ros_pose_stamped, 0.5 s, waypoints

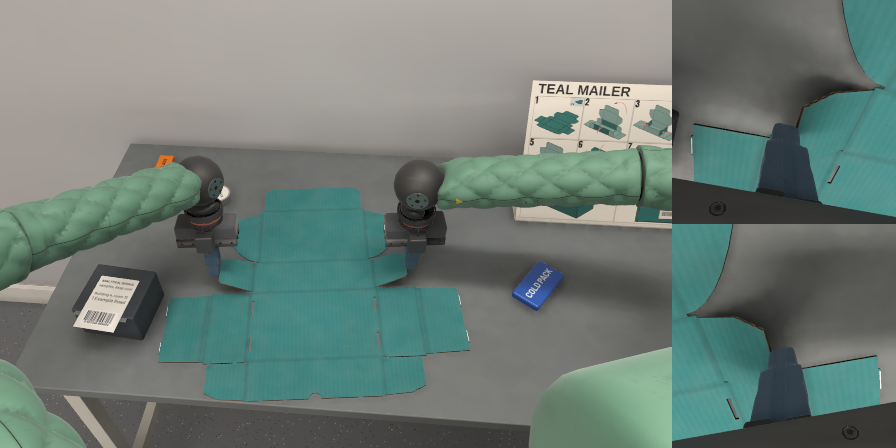R 751 -90 46, 0 -1 -100, -17 -98 1, 0. L 819 293 48, -14 4 -99, -17 -99 -1, 0. Base. Camera 69 196 933, 67 -13 -73, -21 -98 -1
right_pose: {position: {x: 0.7510, y: -0.0896, z: 0.0457}, orientation: {x: 0.996, y: -0.088, z: -0.002, w: 0.006}}
right_gripper: {position: 0.0000}
left_pose: {position: {x: 0.8190, y: 0.2933, z: 0.0477}, orientation: {x: -0.994, y: 0.084, z: 0.069, w: 0.012}}
left_gripper: {position: 0.0000}
base: {forward: 0.0000, left: 0.0000, turn_left: 0.000}

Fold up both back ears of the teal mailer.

right_pose: {position: {x: 0.7500, y: -0.0946, z: 0.0440}, orientation: {x: 0.994, y: -0.088, z: 0.004, w: -0.068}}
right_gripper: {position: 0.0003}
left_pose: {position: {x: 0.8206, y: 0.2993, z: 0.0452}, orientation: {x: -0.991, y: 0.090, z: 0.077, w: -0.063}}
